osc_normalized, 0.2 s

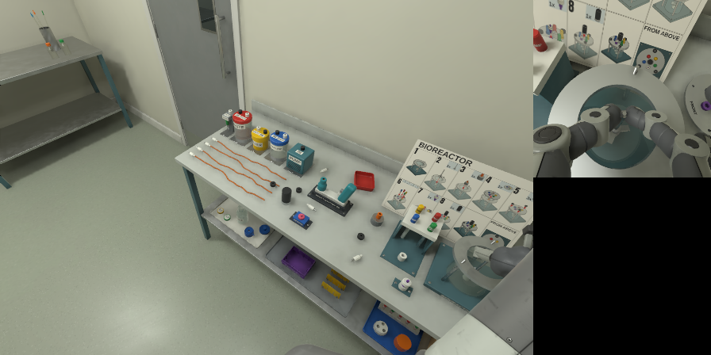R 553 -349 181, 67 -16 -73, -14 -99 8, 1, tips 0 -12 175, 30 95 176, 0 12 178, -30 95 176. Base. Camera 18 179 878, 67 20 -72, 28 -96 0

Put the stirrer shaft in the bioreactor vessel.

[0.000, 0.002, 0.013, 0.000, 0.000, 0.000, 0.96, 0.000, -0.069, 0.027, 0.000, 0.000, 0.000, 0.000, 0.106, 0.050, 0.000, 0.000, 0.000, 0.000, 0.000, 0.000]
